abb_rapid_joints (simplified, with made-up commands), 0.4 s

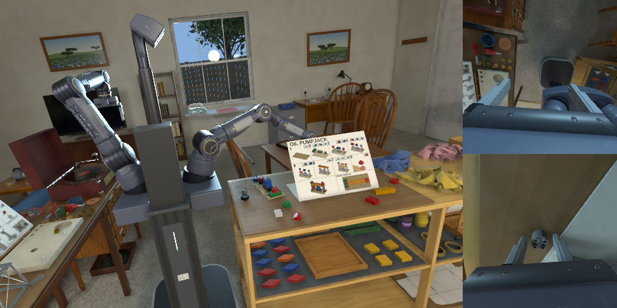R joints 74 55 -22 50 12 71 -22, 107 -729 32, -10 23 -97, -92 -40 0, 48. L joints -1 -2 9 88 -19 98 8, 352 270 463, 0 0 -100, 0 -100 0, 110. Torso joints 577. Base. Camera -1106 -119 661, 93 -16 -33, -21 -97 -11
T_ROB_R: MoveAbsJ [74.3,55.0,-21.5,50.5,11.8,70.6,-22.1], v10, fine, tool0;
T_ROB_R: g_MoveTo 48.4;
T_ROB_L: MoveAbsJ [-1.3,-2.4,9.2,88.2,-19.5,97.6,8.4], v10, fine, tool0;
T_ROB_L: g_MoveTo 110.0;
Set_torso [576.9];
Set_base [0.0,0.0,0.0];

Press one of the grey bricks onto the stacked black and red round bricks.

T_ROB_R: MoveAbsJ [74.4,55.4,-21.5,50.5,11.8,70.3,-22.1], v20, fine, tool0;
T_ROB_R: g_MoveTo 8.4;
Set_base [0.2,0.0,0.0];
